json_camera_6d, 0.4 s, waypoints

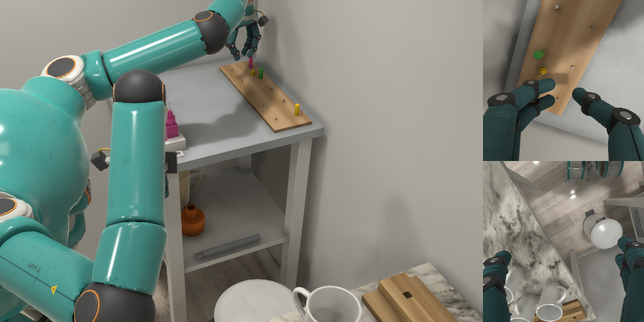R -145 95 956, -2 80 61, 0 -61 80, 126, tips 0 -75 146, 12 74 147, -12 74 147. L 2 -305 1657, -2 81 59, -71 41 -58, 20, tips 0 19 146, 12 -18 146, -12 -18 147. Base. Camera 847, 2 -80 -60
{"right": {"position": [-0.145, 0.095, 0.956], "rotation": [-1.000, -0.015, -0.008, 0.003, -0.605, 0.796], "gripper": 0.126, "thumb": [0.000, -0.075, 0.146], "index": [0.012, 0.074, 0.147], "middle": [-0.012, 0.074, 0.147]}, "left": {"position": [0.002, -0.305, 1.657], "rotation": [0.708, 0.428, -0.562, -0.706, 0.406, -0.580], "gripper": 0.020, "thumb": [0.000, 0.019, 0.146], "index": [0.012, -0.018, 0.146], "middle": [-0.012, -0.018, 0.147]}, "base": [0.000, 0.000, 0.000]}

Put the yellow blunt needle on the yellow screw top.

{"right": {"position": [-0.145, 0.095, 0.956], "rotation": [-1.000, -0.017, -0.009, 0.003, -0.604, 0.797], "gripper": 0.126, "thumb": [0.000, -0.075, 0.146], "index": [0.012, 0.074, 0.147], "middle": [-0.012, 0.074, 0.147]}, "left": {"position": [0.031, -0.299, 1.681], "rotation": [0.754, 0.400, -0.521, -0.656, 0.444, -0.610], "gripper": 0.020, "thumb": [0.000, 0.020, 0.146], "index": [0.012, -0.018, 0.146], "middle": [-0.012, -0.018, 0.147]}, "base": [0.000, 0.000, 0.000]}
